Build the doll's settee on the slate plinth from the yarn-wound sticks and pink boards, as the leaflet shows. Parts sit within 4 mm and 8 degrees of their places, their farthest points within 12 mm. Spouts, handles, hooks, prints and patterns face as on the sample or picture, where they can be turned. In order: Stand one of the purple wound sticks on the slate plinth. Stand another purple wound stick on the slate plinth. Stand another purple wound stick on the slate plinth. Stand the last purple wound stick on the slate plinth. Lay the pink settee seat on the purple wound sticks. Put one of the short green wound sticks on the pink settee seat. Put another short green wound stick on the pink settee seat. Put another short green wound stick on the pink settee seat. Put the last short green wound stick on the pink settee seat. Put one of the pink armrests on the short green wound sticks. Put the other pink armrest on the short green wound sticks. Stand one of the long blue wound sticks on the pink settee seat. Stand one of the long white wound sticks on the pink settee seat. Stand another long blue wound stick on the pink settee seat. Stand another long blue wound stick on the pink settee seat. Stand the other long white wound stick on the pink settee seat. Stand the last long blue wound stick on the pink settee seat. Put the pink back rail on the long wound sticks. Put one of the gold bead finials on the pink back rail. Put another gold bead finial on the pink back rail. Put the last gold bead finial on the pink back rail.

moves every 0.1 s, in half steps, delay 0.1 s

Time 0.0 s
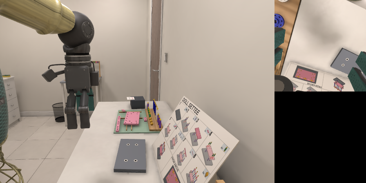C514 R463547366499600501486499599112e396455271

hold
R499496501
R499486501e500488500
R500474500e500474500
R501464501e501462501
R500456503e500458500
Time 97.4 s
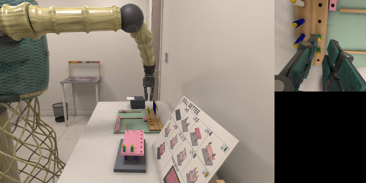C514 R520588555498600500403498522020e493471454

hold
hold
R500512500
R500528500
R499550499e500536508
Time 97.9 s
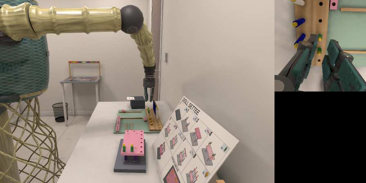C514 R521590555498600500403498523020e492472455

R500564500e499546510
R500568500e498544514
R499562501e496542513
R500546500e498534509
R499534499
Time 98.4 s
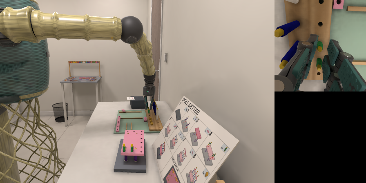C514 R521605555498600500403498523020e492483458

R500522500
R501514501
hold
R497502500
R497498500501500499486
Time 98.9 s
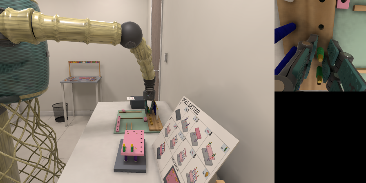C514 R521612555498600500403498523020e491487459

hold
hold
hold
R500500500
hold
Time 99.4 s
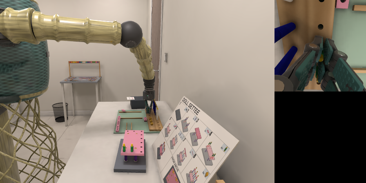C514 R520612555499600501403499523005e492487459

R500500500500500500497
hold
hold
hold
hold
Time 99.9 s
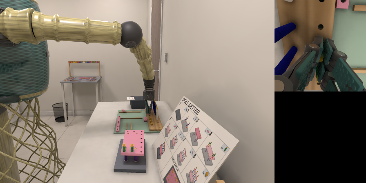C514 R521612555499600501403499523004e492487459

R500484500
R500466497
R496456483500498500500
R490458464e509462460
R483464436499496501500e511458434
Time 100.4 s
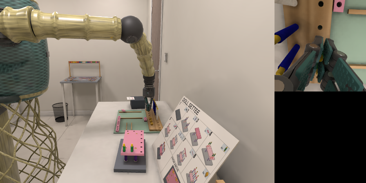C514 R520605553499600501403499522004e492482457

R476474413499494501500e511458419
R474480401500494500500e510460409
R475480399500494500500e505458411
R471486398499494501500e501464412
R474480401499494501500e497462411
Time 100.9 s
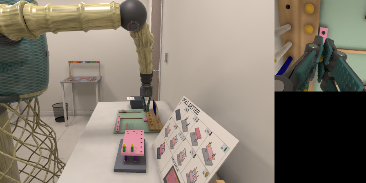C514 R514598529500600501402500518004e495470436

R472482397499494501500e493462410
R472482397499494501500e490468410
R474482398499494501500e487472410
R472482399499494501500e483472412
R474482401499494501500e478472410
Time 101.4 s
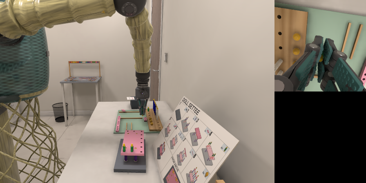C514 R507593502500600501401500512004e493461411

R472484399499494501500e474474409
R474482398499494501500e470476408
R472482399500494500500e466478407
R474484401500494500500e461480406
R474490404499494501500e460486410
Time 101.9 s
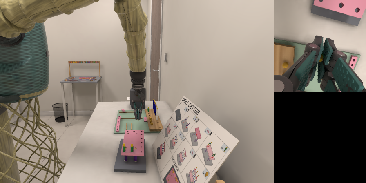C514 R501589474500600501400500507004e486454386

R477504418499496501500e467498429
R484518437499496501500e478508453
R491528465e492516476
R498530487
R499520499
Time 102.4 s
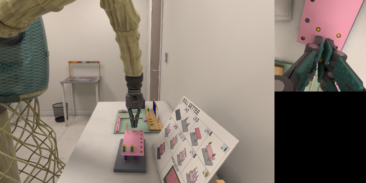C514 R497592457499600501400499503004e479454369

R499506501499500499500
hold
hold
hold
R499502501
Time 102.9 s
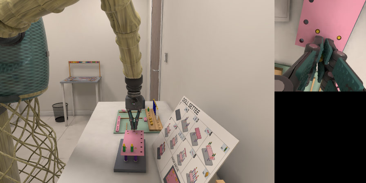C514 R497594457500600500400500503004e479455369

R497506500
R497508500
R500508500
R500506500
R499506501
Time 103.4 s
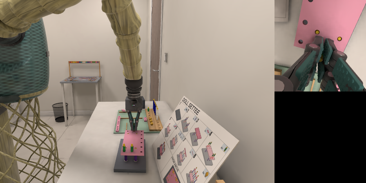C514 R497596457500600500400500503004e480456370

R499508501
R499508501
R500506500
R500504500
hold
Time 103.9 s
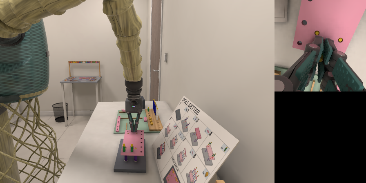C514 R497598457500600500400500503004e481457371

R499502501
R499504501
hold
R500504500
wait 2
R500502500500500500514
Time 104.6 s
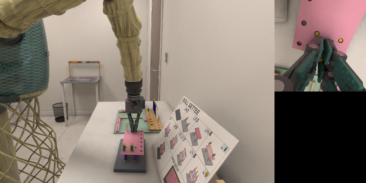C514 R496598457500600500400500503004e481457371

R500500500
hold
hold
hold
hold
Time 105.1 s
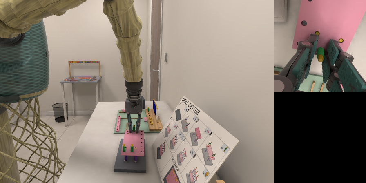C514 R496598457500600500400500503020e481457371

R500482500e494494492
R499466501e489484485
R500450508e488474486
R504444520
R512450546500502500500
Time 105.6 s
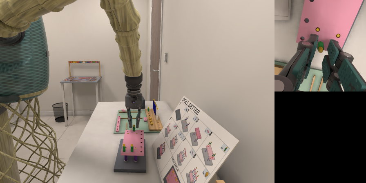C514 R497590458500600501400500503020e479454369

R516466571499506501500e523484555
R522484590499506501500e534496576
R523496599500504500500e537504584
R525500601500504500500e536506592
R523502599500506500500e533514592
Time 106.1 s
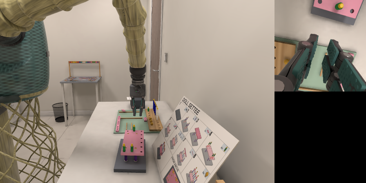C514 R501584479499600500400499507020e485450384

R524500602501506499500e529516588
R522502601501506499500e524516587
R523502599501506499500e520516588
R525500601500506500500e517518588
R525500601e514520586
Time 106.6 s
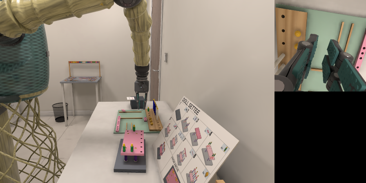C514 R507585506499600500401499512020e492454409

R524500602501504499500e510518584
R522502601501506499500e507522585
R523500599501506499500e504524585
R523502599501506499500e501526585
R525502601501506499500e499530585
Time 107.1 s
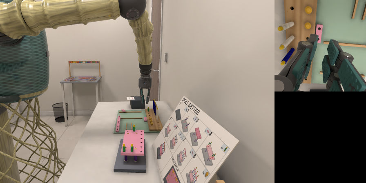C514 R513585534499600500402499517020e494460433

R525502601501504499500e495528587
R523502599501504499500e492532587
R520506591501506499500e490536580
R518510578
R515516552501502499500
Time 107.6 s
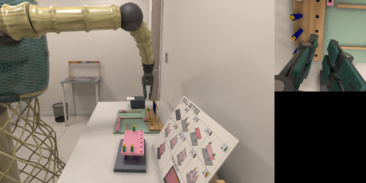C514 R519586560498600500403498522020e492469456

R508518526501502499500
R503512508
hold
hold
hold
R500512500
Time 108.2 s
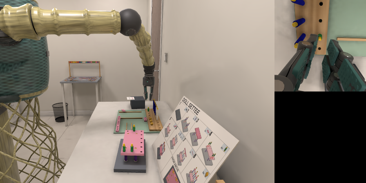C514 R520589565499600501403498523020e490473464

R500528500
R500550500e502536510
R500564500e499546513
R497570500e496550513
R500562500e497546516
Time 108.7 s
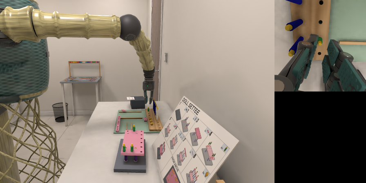C514 R520599565498600501403498523020e490480466

R499548499e496534510
R500532500e496520507
R500520500e497512506
R499516501e499516504
R500508500
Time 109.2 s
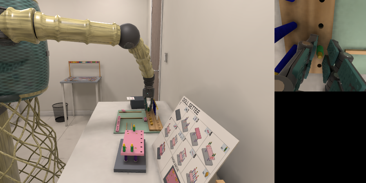C514 R520611565498600501403498523020e489488468

hold
hold
R499500501500500500486
R499500501
hold
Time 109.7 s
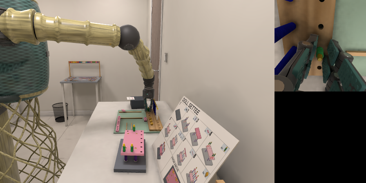C514 R520612565499600501403498523020e489490468

hold
hold
hold
R500484500500500500497
R500466497
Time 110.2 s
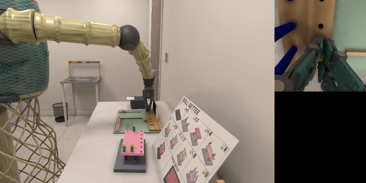C514 R520612566499600501403498523005e489490468

R495450485
R488444465500498500500
R481452437500496500500e518446435
R474466415499494501500e517448418
R470478402499494501500e515454411
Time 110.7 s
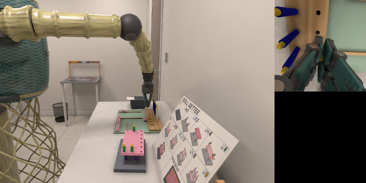C514 R518600558499600501402499522004e492478459

R467482400499494501500e511456410
R468486398e507458412
R468488398499494501500e503460413
R468486398499494501500e500464414
R468488398499494501500e497470411
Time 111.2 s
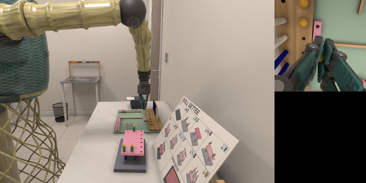C514 R510595531500600501401499517004e494465436

R469486400499494501500e493468413
R468488398499494501500e490470413
R468486401e486468412
R467488400499496501500e483474412
R468486401500494500500e478474410
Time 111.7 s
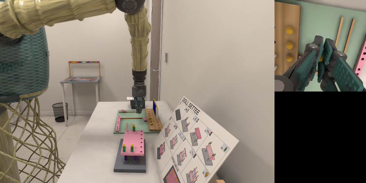C514 R502592504500600500401500512004e493456412

R469486400500494500500e474472409
R468486401499494501500e471478412
R468488401499494501500e467482411
R468490401499494501500e464484411
R470494402e461488411
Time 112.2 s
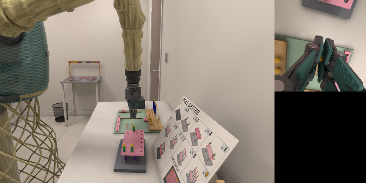C514 R494588477500600501400500506004e486450387

R473506416499496501500e468500431
R478522437e479510452
R488530465497498500500e495516482
R497530489e506518503
R500518500
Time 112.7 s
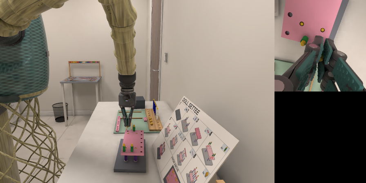C514 R488591457499600501400499503004e479450370

R501506501500500500500
hold
hold
hold
R499502501
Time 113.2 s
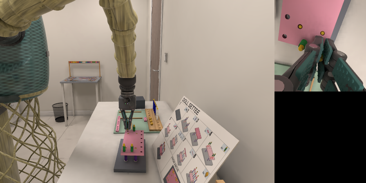C514 R489594457499600500400499503004e480452371

R499506501
R499508501
R499508501
R499508501
R500508500
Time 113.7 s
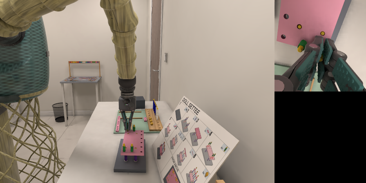C514 R488595457499600500400499503004e480453372

R500506500
R499506501
R499506501
hold
R500502500
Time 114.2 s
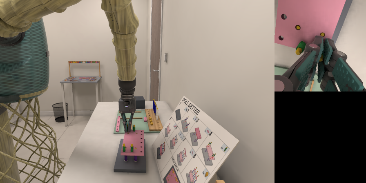C514 R488598457499600500400499503004e481454373

R499502501
R499504501
hold
R500506500
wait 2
R500502500500500500514
R500500500
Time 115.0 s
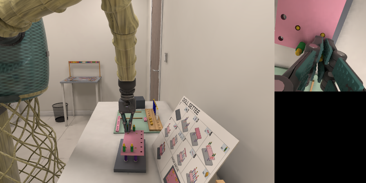C514 R488598457500600500400500503004e481454373

hold
R499498501
hold
hold
hold
R500484500
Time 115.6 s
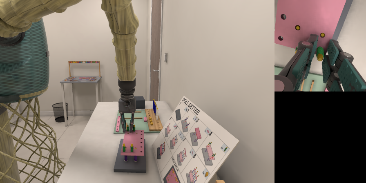C514 R488598457500600500400500503020e481454373

R500466503e489482488
R500450508e487474488
R505446518e492470500
R515460543500500497500e507476528
R523482570498498496509e526490558
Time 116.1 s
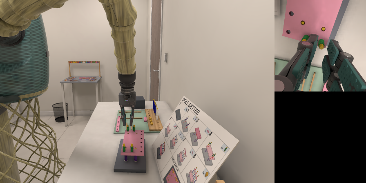C514 R489588459500600500400500503020e479449371

R533502589498498496500
R536512597500498494500
R535518599e537518596
R533518597500500494500e533524592
R533520597501500493500e529524591
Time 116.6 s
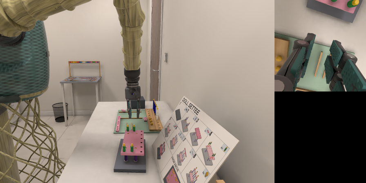C514 R497588482503600500400503501029e487449393

R535520599501498493500e525524592
R535520599501498493500e520526591
R535518599e516528590
R533518597503500494500e512526589
R535520596501498493500e509530586
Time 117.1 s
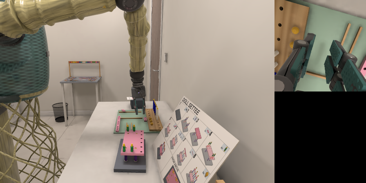C514 R505594509508600500400508501029e493456418

R532522590501498493500e506532580
R527524578e504534571
R518524551501500496500e501526550
R510524525e501524528
R505514507
